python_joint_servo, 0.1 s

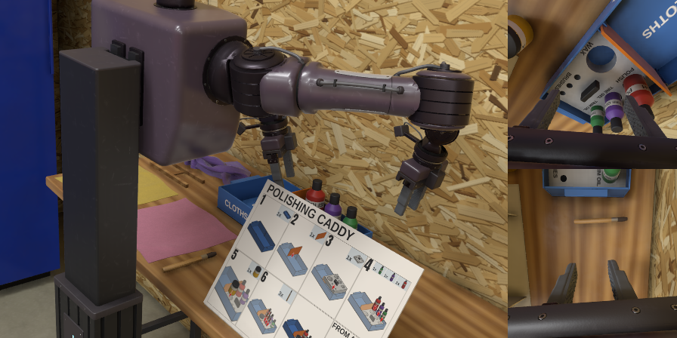R joints 103 65 -112 99 -72 14 34, 472 -312 222, 0 21 -98, 100 0 0, 40. L joints 85 31 -101 112 -62 -15 106, 420 11 175, 15 -26 -95, 87 49 0, 83. Torso joints 881. Base. Camera -707 -1033 846, 64 66 -39, 74 -67 8
right.servo_j([1.797, 1.139, -1.960, 1.735, -1.255, 0.237, 0.599])
right.gripper.move(0.040)
left.servo_j([1.477, 0.547, -1.757, 1.957, -1.086, -0.260, 1.848])
left.gripper.move(0.083)
torso.move(0.881)
base.move(0.000, 0.000, 0.000)

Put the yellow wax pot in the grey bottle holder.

right.servo_j([1.797, 1.138, -1.960, 1.734, -1.254, 0.237, 0.598])
left.servo_j([1.465, 0.549, -1.769, 2.024, -1.089, -0.256, 1.771])
left.gripper.move(0.086)
